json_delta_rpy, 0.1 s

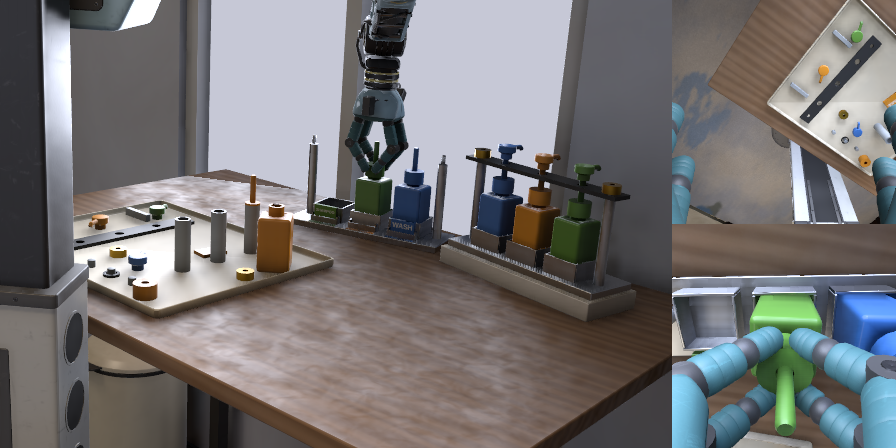R 549 -412 123, 0 0 -100, -40 -92 0, 3, tips 20 -8 129, 19 11 130, -19 11 130, -19 -10 130. L 472 144 453, 0 0 -100, 0 -100 0, 112, tips 19 66 131, 19 -66 131, -19 -66 131, -19 66 131. Base. Camera -1075 -464 478, 96 7 -28, 9 -99 6

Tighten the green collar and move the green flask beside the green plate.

{"right": {"position": {"x": 0.5, "y": -0.1, "z": -0.2}, "rotation": {"roll": 0.0, "pitch": 0.0, "yaw": -12.0}, "grip": 0.00}}
